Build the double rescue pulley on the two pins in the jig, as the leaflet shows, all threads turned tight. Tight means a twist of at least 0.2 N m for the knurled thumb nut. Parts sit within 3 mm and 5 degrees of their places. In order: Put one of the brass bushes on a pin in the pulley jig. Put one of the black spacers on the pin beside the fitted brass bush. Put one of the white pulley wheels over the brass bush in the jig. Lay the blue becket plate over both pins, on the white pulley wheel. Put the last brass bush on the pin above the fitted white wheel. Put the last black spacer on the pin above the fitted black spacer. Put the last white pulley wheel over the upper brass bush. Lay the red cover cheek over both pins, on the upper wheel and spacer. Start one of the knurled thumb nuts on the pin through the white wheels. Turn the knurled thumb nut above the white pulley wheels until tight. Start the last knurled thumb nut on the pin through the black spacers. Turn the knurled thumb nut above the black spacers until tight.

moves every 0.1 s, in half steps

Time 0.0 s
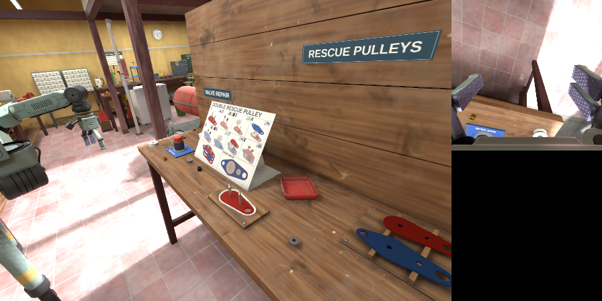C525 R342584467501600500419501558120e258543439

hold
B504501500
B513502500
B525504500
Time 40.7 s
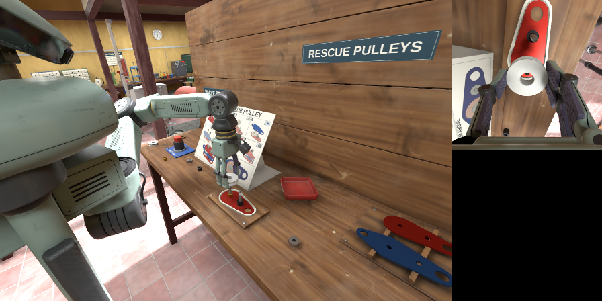C525 R498592394500600500432500426056e413539423

hold
hold
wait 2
R499500504
R498502507
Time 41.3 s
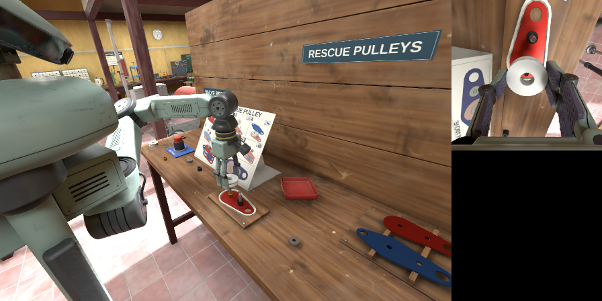C525 R498592394500600500432500426056e413539423

R497510505
R498520500
R500532500
R500538500
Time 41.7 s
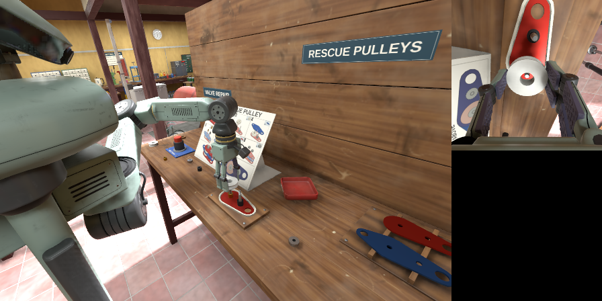C525 R498596395500600500432500426056e412541424

R500536500
R500526500
R500516500
R498510500
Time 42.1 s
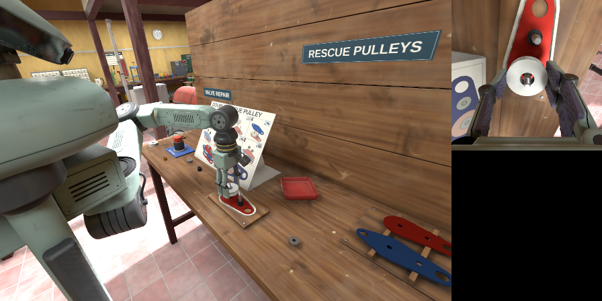C525 R498602395500600500432500426056e413544425

hold
R500500500
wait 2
R500502500498500499500
R500504500
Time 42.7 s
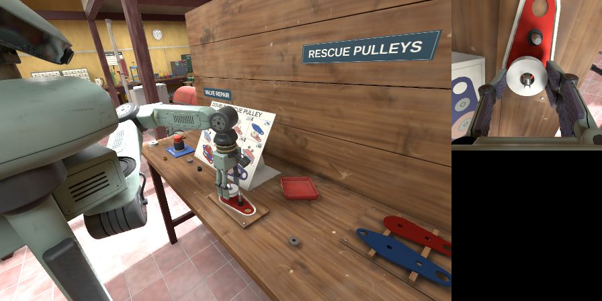C525 R498603395500600500432500426056e412544425

R500506500498500499500
R500506500
R500508500
R500510500
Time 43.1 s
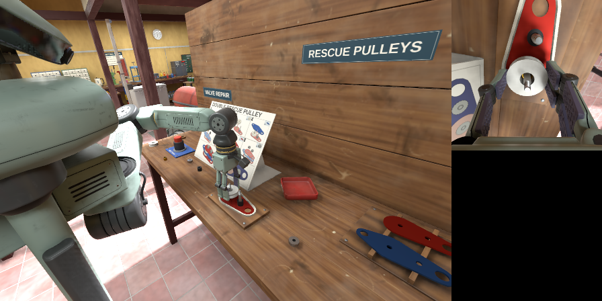C525 R497604395501600498432499426056e412545426

R500510500
R500510500
R500508500
R500508500
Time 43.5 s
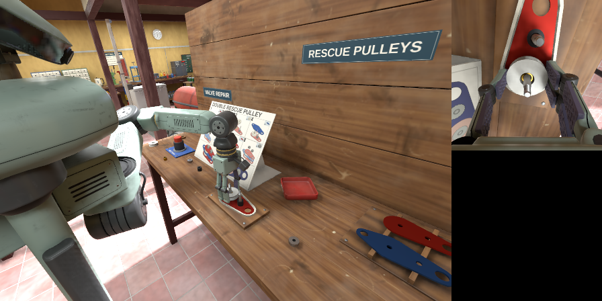C525 R498606395501600498432499426056e412546426

R500508500502500501500
R500508500
R500504500502500501500
R500502500
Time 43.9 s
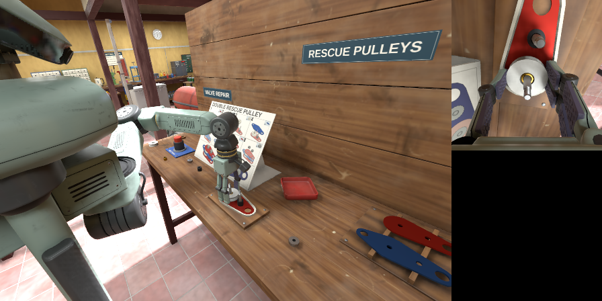C525 R498607395500600500432500426056e413546426

R500500500
hold
hold
R500500500500500500512
hold
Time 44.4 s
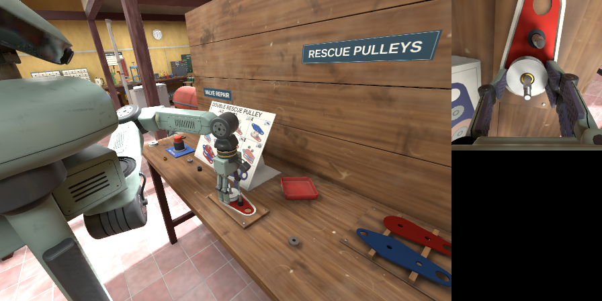C525 R498607395500600500432500426058e413546426

hold
hold
R500486500500500500518
R500460500
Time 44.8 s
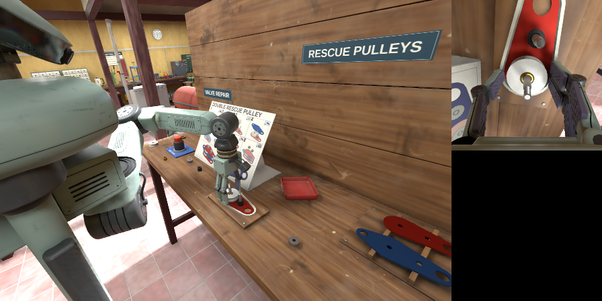C525 R498606395500600500432500426071e413545426

R502434500
R507414496
R529422482e541476498
R561450462e585490511
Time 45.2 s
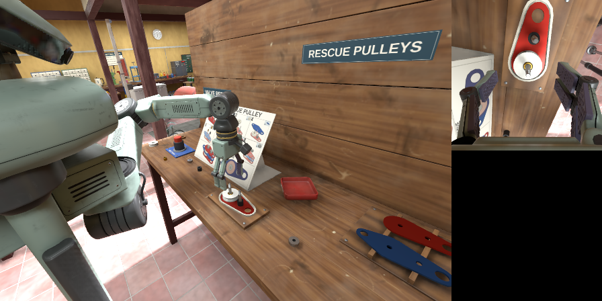C525 R500590393500600500433500426086e416539424

R584480448e613494513
R591494444e626506509
R591500442e622508500
R592502442
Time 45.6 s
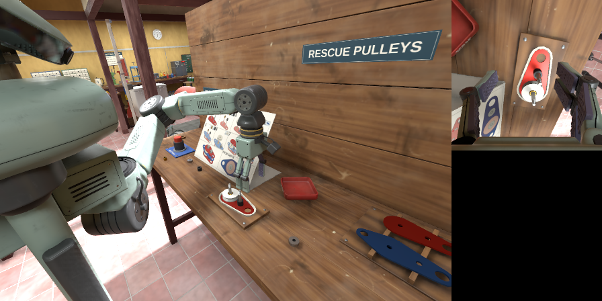C525 R518588381499600500432499426086e441540426

R591500444
R591498444e607504475
R591500442e611522474
R592502442500502498500e607518465
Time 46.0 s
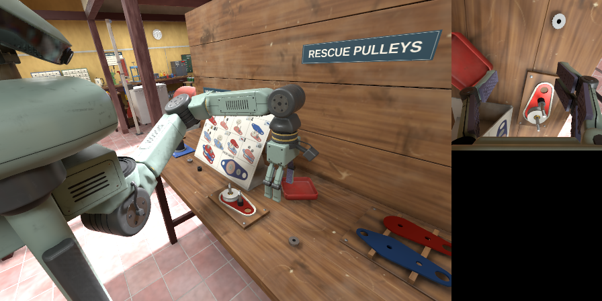C525 R538587369499600500432499426086e465540420

R591502444
R591500444
R591500444
R593500443
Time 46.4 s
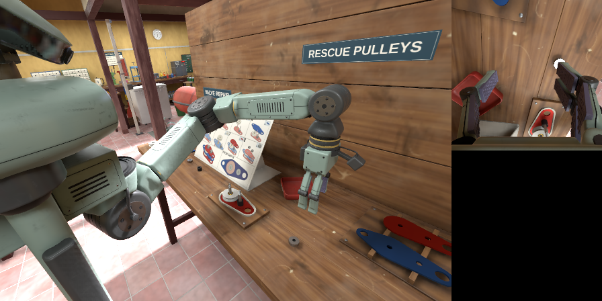C525 R557587357499600500432499427086e485541408

R593500443
R591502444
R592502446
R593504443
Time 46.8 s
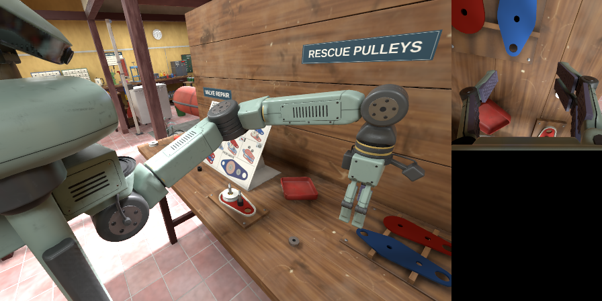C525 R577588344499600500432499427086e502542391

R588516447
R577534454
R560546466
R533548483
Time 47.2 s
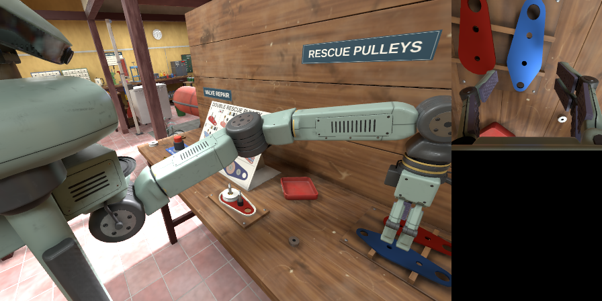C525 R592594334498600500432499427086e513548374

R514536497
R502518501
hold
hold
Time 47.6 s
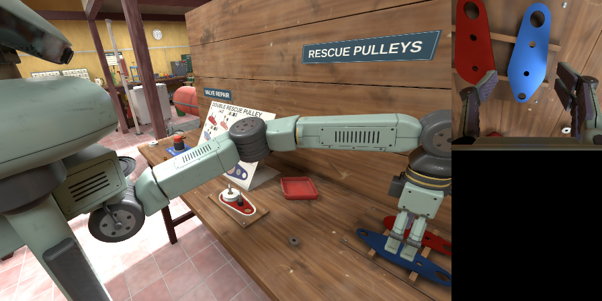C525 R594598333499600500432499427086e514550373

hold
R499514502
R495530505
R497540505
